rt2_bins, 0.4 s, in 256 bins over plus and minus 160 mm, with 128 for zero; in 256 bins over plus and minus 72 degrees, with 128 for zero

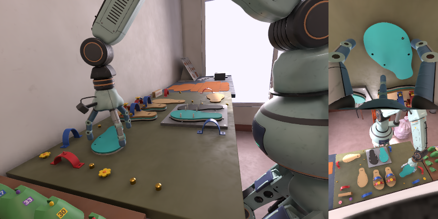R 495 161 34, 0 0 -100, 80 -60 0, 134, tips 0 -75 147, 65 37 147, -65 37 147. Base. Camera 161 571 254, 33 -90 -29, -94 -32 -8

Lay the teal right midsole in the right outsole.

0 132 133 126 128 128 129 14 128 128 128 128 128 128 128 128 128 128 128 128
